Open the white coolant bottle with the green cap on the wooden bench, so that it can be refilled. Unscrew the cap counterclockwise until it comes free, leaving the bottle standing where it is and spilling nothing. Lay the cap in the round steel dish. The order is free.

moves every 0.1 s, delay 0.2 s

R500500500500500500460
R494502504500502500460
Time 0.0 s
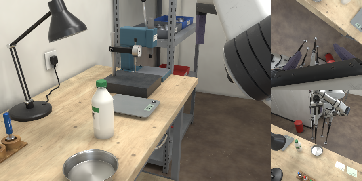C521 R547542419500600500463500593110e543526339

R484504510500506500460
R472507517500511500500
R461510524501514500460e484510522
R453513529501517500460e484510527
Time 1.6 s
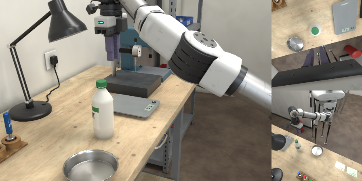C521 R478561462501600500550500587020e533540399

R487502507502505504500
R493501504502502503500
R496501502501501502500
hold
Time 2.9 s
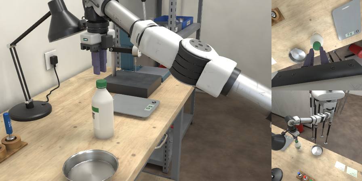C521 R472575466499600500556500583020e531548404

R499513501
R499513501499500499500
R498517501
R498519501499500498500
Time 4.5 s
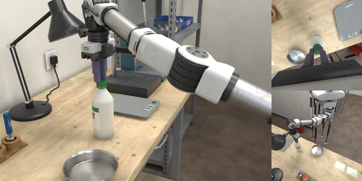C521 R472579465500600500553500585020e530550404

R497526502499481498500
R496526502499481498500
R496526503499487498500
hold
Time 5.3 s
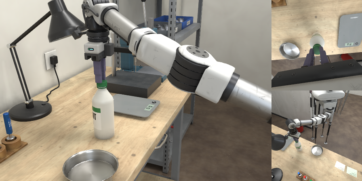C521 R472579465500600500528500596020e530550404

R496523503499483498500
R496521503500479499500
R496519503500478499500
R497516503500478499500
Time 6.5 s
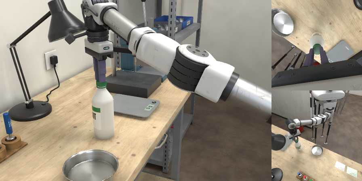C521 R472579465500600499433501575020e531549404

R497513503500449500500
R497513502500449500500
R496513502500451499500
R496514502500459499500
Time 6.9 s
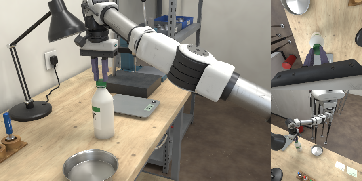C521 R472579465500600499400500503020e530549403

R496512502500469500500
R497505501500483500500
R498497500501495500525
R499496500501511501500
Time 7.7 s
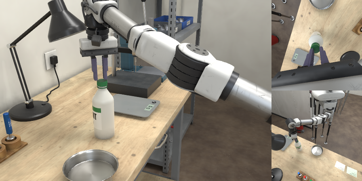C521 R472577465500600500402500482027e531548403

R500500500500551500500
R500500500500552500500
R500501501500552500500
R500501500500551501500
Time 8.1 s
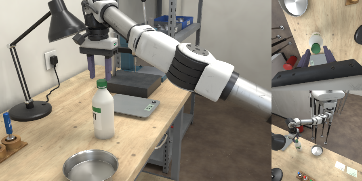C521 R472577465500600500414500551045e531548404

R500501500500551501500
R500500500500552501500
R500500500500552500500
R500500500500551500500
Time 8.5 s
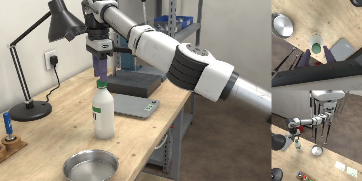C521 R472578465500600500480500598045e531548403

R500501500500549500500
R500500500500541501500
R500501500500531501500
R500508500500517500500
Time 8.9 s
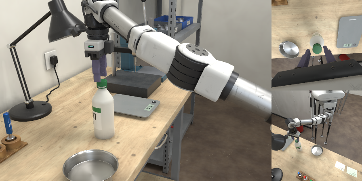C521 R472578465500600500540500592045e531549404

R500514500
R500513500
R500507500
hold
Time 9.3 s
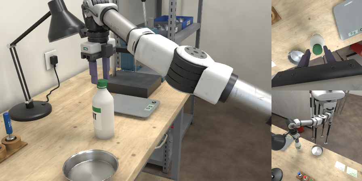C521 R472582465500600500559500581045e529551401

hold
R500500500500500500460
R500500500500500500460
R500500500500500500460
R500500500500500500461
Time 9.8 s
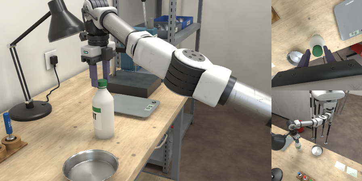C521 R472582465500600500558500581045e529551401

hold
hold
hold
hold
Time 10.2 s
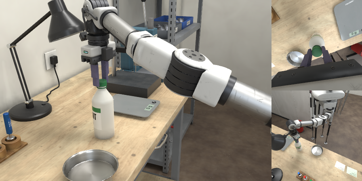C521 R472582466500600500558500581033e529551401

hold
hold
R499506500500497500500
R498511500500493499500
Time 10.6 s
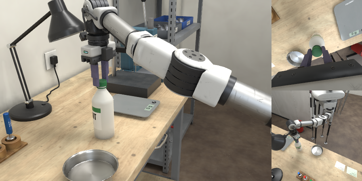C521 R472582466500600500558500581033e529551401

R498512500500483499500
R498512500500473499500
R498512500500462499500
R498512500500454498500
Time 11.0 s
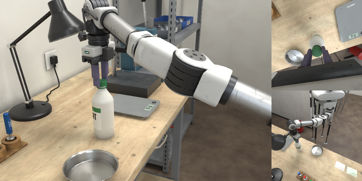C521 R472582466500600500545500590033e529551401

R498513501500450498500
R498513501500449498500
R498513501500449499500
R498513501500449499500
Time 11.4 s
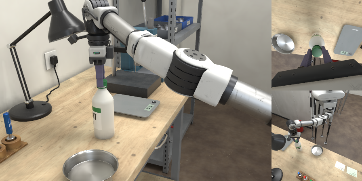C521 R472582465500600500473500596033e529551401

R498513502500449499500
R497513502500448499500
R497513502500448499500
R497513502500449499500
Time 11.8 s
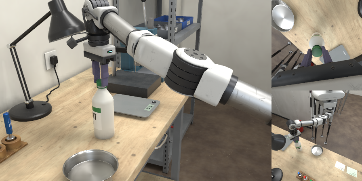C521 R472582465500600500422500562033e529550400

R497513502499449499500
R497514502499450499500
R497514502500458499500
R497513502500469499500
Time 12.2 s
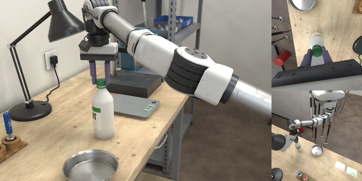C521 R472582465500600499401500487033e529550401

R497506502500483499500
R498498502500493500500
R499490501
R500483500
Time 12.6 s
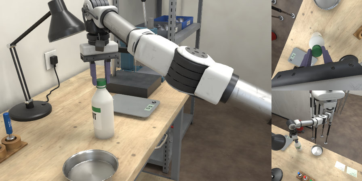C521 R472582465501600499409500459033e530549402

R501482500
R501488500
R500494500
hold
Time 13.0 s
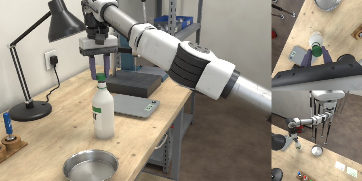C521 R472576465500600500409500459033e532547405

hold
hold
hold
hold
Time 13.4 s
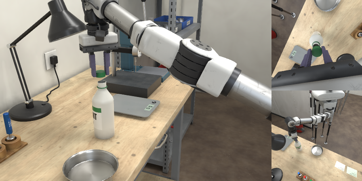C521 R472575465500600500409500459033e533546405

R499499489
R498497476
R497497461
R497499453e485502442
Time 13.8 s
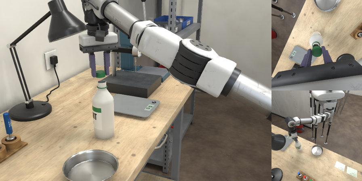C521 R472574461500600500409500459033e530546399

R497505448
R497511446
R497518446500500500500
R497524449
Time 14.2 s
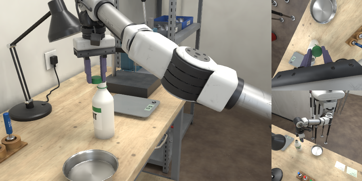C521 R470575443500600500409500459033e525547374

R497532454
R498538459
R498544465
R498547470
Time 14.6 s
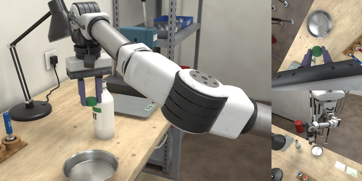C521 R469586423500600500409500459033e524553353

R498551476
R498552482
R499548488
R500541493
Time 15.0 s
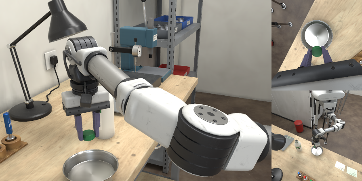C521 R468606411500600500409500459033e525564341

R500532497
R500524498
R499515499
R500510500
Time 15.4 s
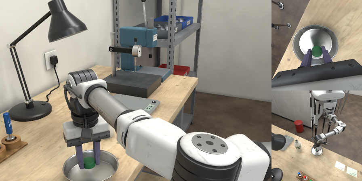C521 R468622409500600500409500459033e525570338

R500505501
hold
hold
R500501500500500500514
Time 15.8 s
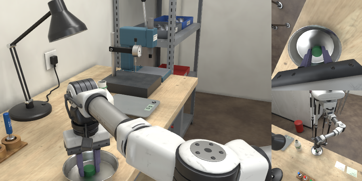C521 R468626408500600500409500459033e525572338

R500501500500500500511
hold
hold
hold
hold
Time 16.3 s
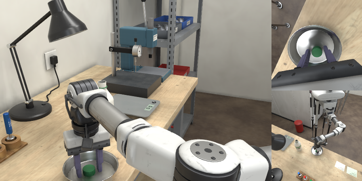C521 R468626408500600500409500459044e525572338

R500494501
R500485500
R500471500
R501457500
R500448500
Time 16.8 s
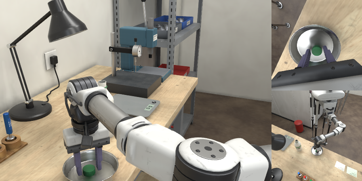C521 R468620408500600500409500459044e525569338

R500446500
R501452500
R501464500
R500479500
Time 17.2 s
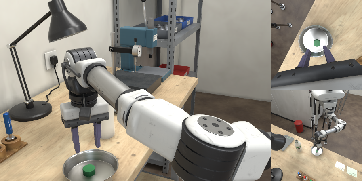C521 R468599409500600500409500459044e526558341

R500491500
hold
hold
hold
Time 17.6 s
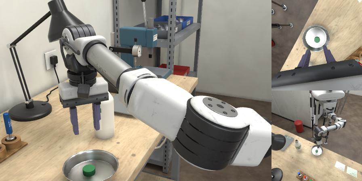C521 R468593409500600500409500459044e527555342

hold
hold
hold
hold
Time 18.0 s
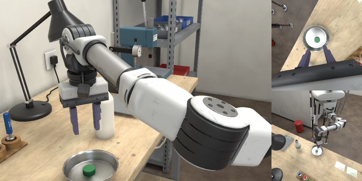C521 R468593408500600500409500459044e527555342

hold
hold
hold
hold
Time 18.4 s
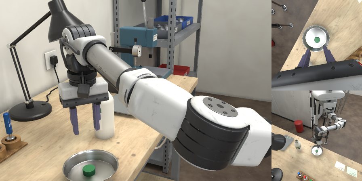C521 R468593408500600500409500459044e527555342

done
